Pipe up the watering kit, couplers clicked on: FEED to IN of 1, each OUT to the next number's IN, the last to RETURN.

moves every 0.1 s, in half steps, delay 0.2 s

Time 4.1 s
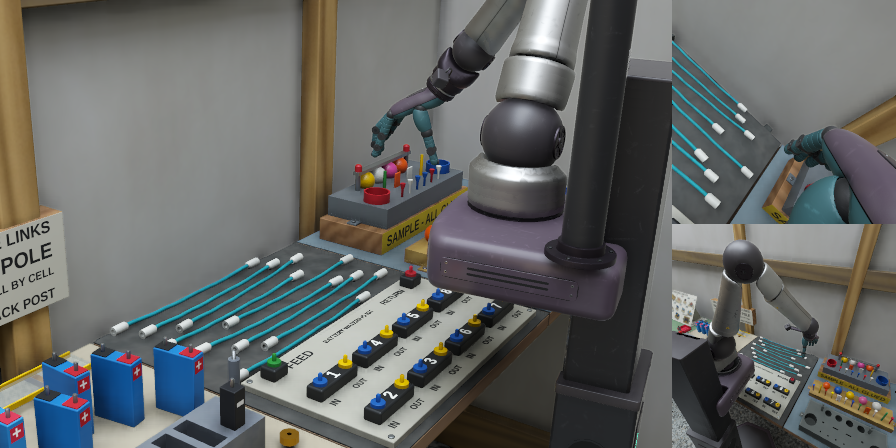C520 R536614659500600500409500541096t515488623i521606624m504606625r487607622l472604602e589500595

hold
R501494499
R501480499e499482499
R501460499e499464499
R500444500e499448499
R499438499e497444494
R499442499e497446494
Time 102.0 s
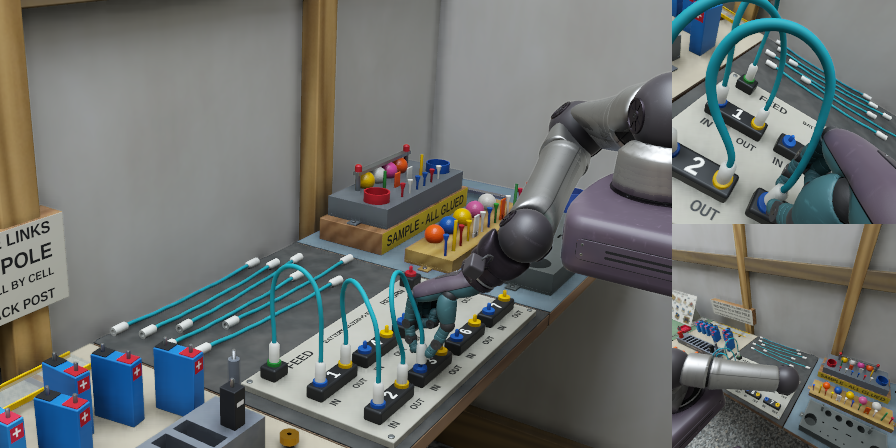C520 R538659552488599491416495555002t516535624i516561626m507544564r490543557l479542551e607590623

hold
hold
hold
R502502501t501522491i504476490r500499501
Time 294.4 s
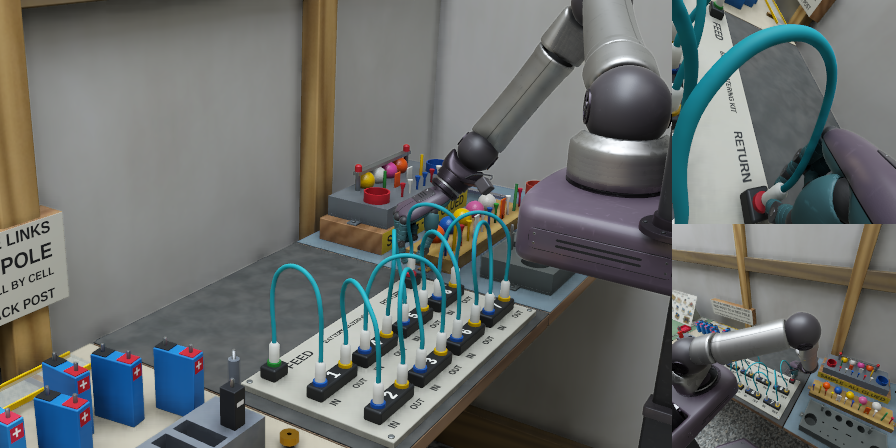C520 R540659643493600498405493471002t517535624i516559626m506545563r490543556l478541551e612537631

R500530500
R500528500r500500499
hold
R500520500
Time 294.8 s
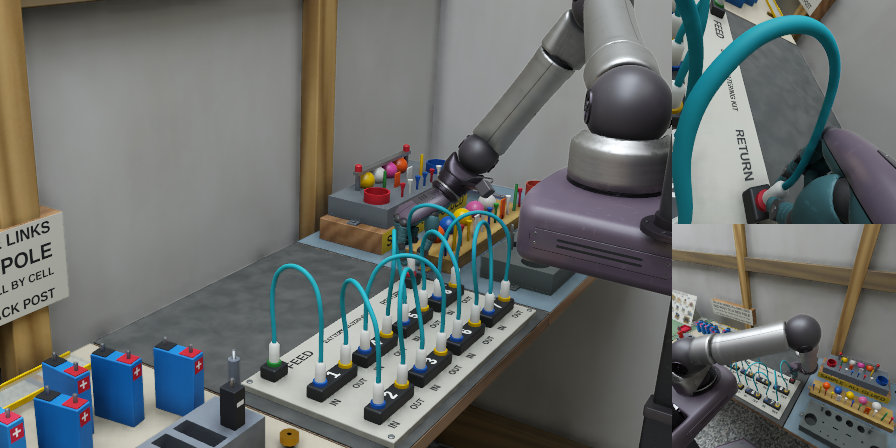C520 R541661643493600498405492471001t517536623i516560626m506545563r490543557l478541551e612539631

hold
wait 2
R500510497t502530486i507467483l500501499
R500502497t501522491i505474489
R500494497t500517494i504479492
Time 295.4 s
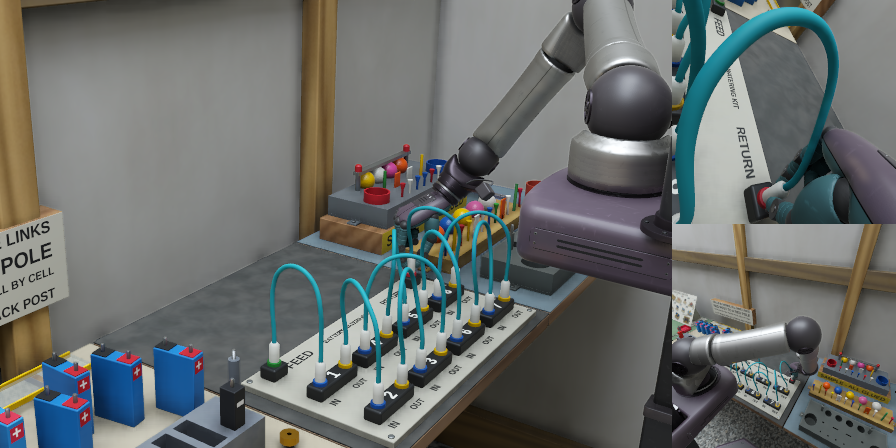C520 R541662644492600498405492471001t517536623i516560626m506545562r490543556l478541551e612540632

R501488498t499514496i503483494l501500500
R502488497t499512496i502485495
Rt499511497i501487496
Rt499509497i502488496
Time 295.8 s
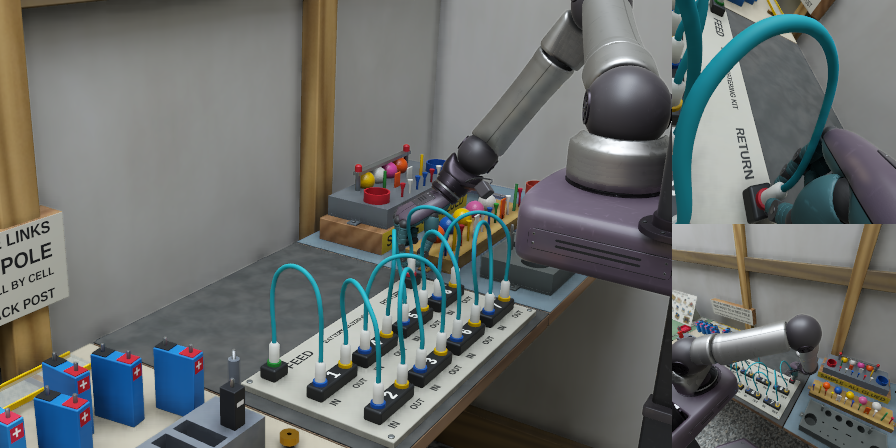C520 R541661644493600498404493471003t517535624i516560626m506545562r490543556l478542550e612539631

Rt499508498i502489497
hold
R501492498t499507498i501489497m500500501r500500501l500500501
R499486502t499504499i500493498m500500502r500499502
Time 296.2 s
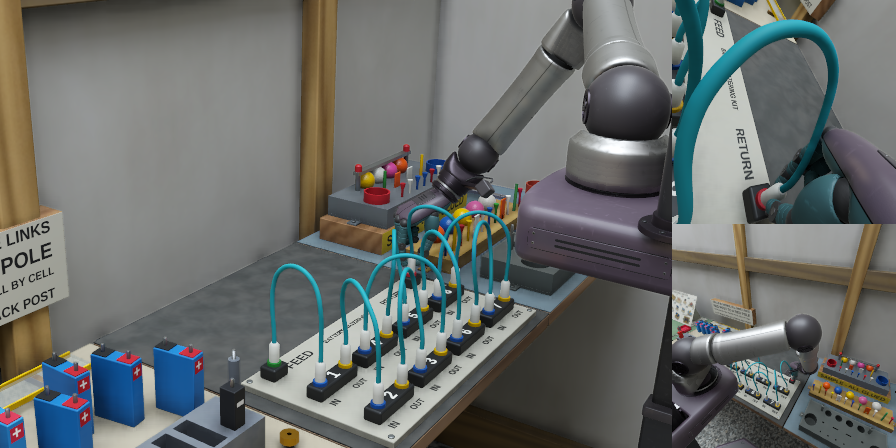C520 R541661643493600498404493471003t516535624i516561626m506545562r490543556l478542550e613538631

R497476508t500498499i500500498m500499504r500498506l501497504
R494454518t500494500i500505499m500499509r500499506l501498505
R492432527t500493500i500506499m500499506r500499504l501498507
R490414533r500500502
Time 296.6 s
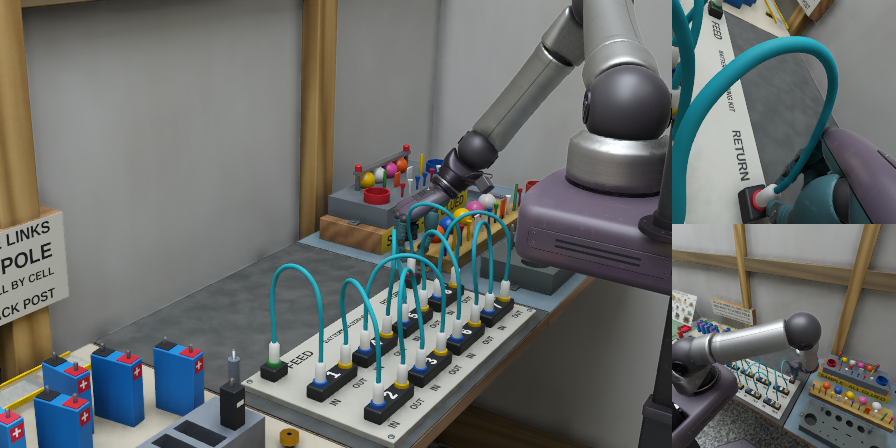C520 R540658644493600498404493471003t515534624i516560625m506544566r490541560l478540553e612537631

R490402533i499502500m500500502r500500502
R492396531r500500502
R492396527m500500502r500500502l500500501e482430464
R494410521m500500502
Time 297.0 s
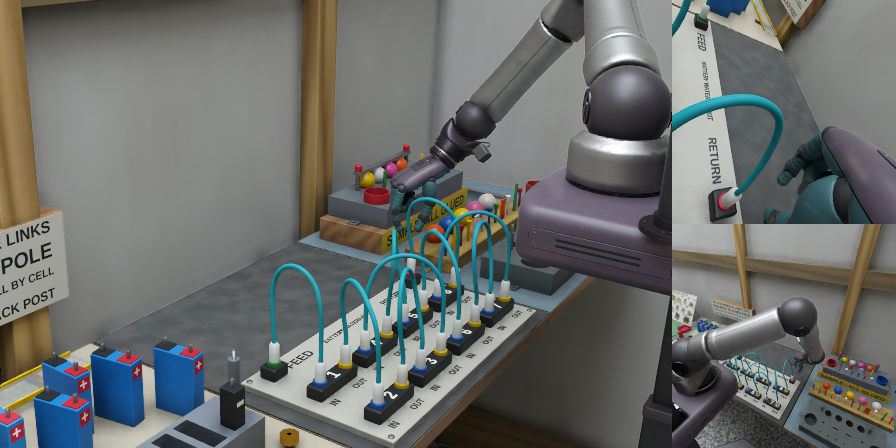C520 R539644650493600498404493471012t515527624i515566625m506543571r490541564l479539559e610527627

R495430514r500499501
R498458506t500501500r500499501
hold
R501494498
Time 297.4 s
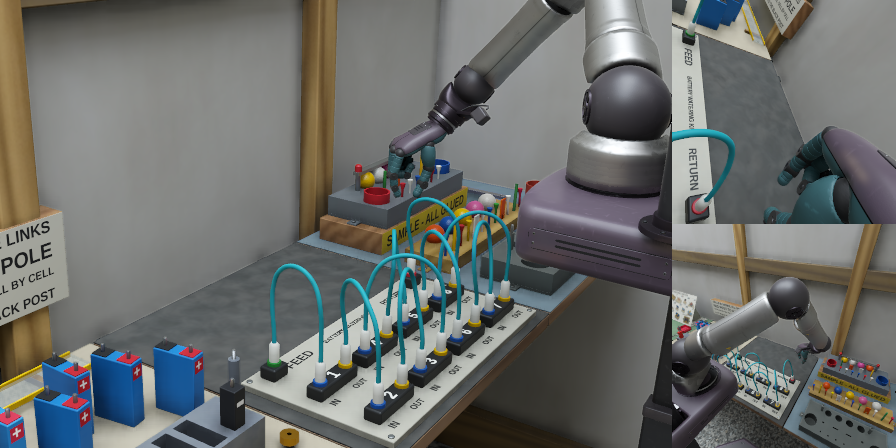C520 R538629654493600498404493471012t515527624i515566625m506543573r490541565l478539560e608517622

hold
hold
hold
hold
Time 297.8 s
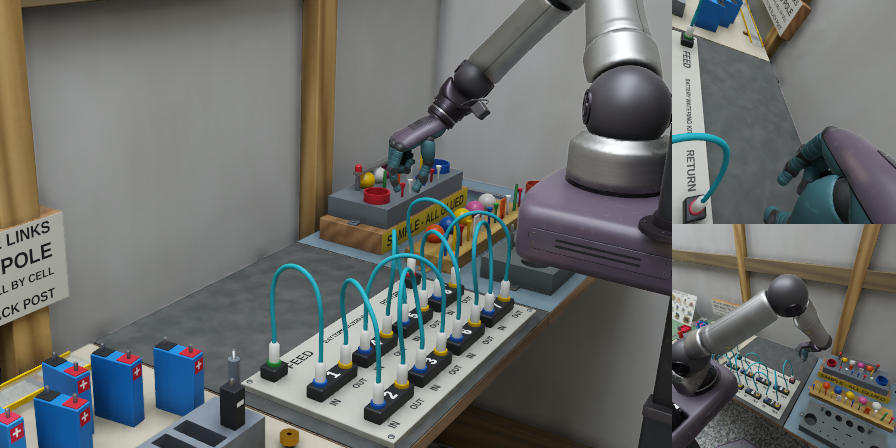C520 R538627654493600498404493471011t515528624i515566625m506543574r490540566l479539560e608515621

hold
hold
hold
hold
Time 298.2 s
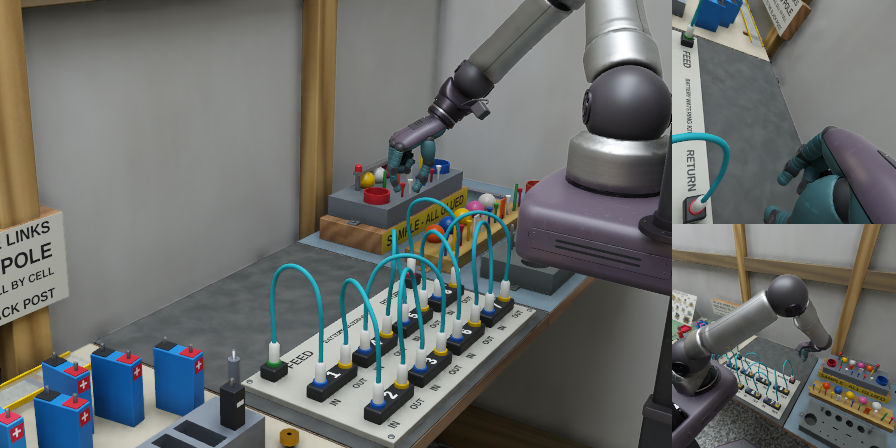C520 R538627654493600498404493471011t515528624i515566625m506543574r490540566l479539560e608515621

done
